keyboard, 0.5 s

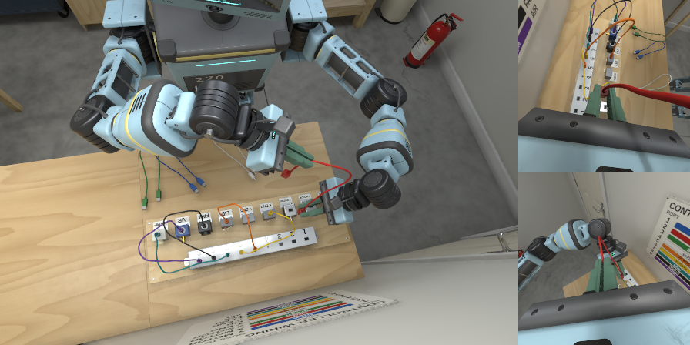R 135 495 203, 82 56 -14, -17 0 -98, 3. L 188 736 155, -66 75 -9, -15 -1 99, 13. Base. Camera 1847, 8 94 33, 100 -9 0

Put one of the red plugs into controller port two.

R> d12 f98 s27 k1 e21 x3 L> d10 f83 s55 k1 q2 j1 x13
